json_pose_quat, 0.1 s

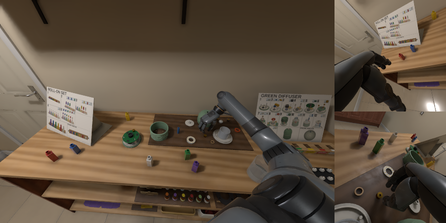R 477 -478 63, -1 0 -100, 18 98 0, 22, tips 17 28 123, 25 66 124, 6 66 125, -13 40 66. L 427 428 292, -1 1 -100, -100 0 1, 96, tips 17 13 122, 29 -106 123, 6 -107 125, -18 -107 121. Base. Head -25 38. Camera 128 -37 611, 71 -33 -62, -43 -90 0
{"right": {"position": [0.477, -0.478, 0.063], "rotation": [0.006, -0.089, -0.996, 0.000], "gripper": 0.022, "thumb": [0.017, 0.028, 0.123], "index": [0.025, 0.066, 0.124], "middle": [0.006, 0.066, 0.125], "ring": [-0.013, 0.040, 0.066]}, "left": {"position": [0.427, 0.428, 0.292], "rotation": [0.002, -0.707, 0.707, 0.005], "gripper": 0.096, "thumb": [0.017, 0.013, 0.122], "index": [0.029, -0.106, 0.123], "middle": [0.006, -0.107, 0.125], "ring": [-0.018, -0.107, 0.121]}, "base": [0.000, 0.000, 0.000], "head": [-0.440, 0.667]}

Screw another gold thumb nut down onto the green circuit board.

{"right": {"position": [0.472, -0.478, 0.050], "gripper": 0.027, "thumb": [0.017, 0.025, 0.123], "index": [0.025, 0.068, 0.124], "middle": [0.006, 0.068, 0.125]}, "head": [-0.438, 0.667]}
